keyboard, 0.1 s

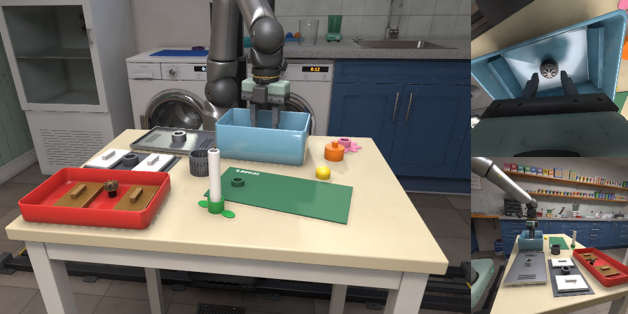R 71 296 830, 0 100 0, 89 0 -45, 44. Camera 360, 0 41 91, 100 1 0

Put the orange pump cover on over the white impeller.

> d12 r17 s3
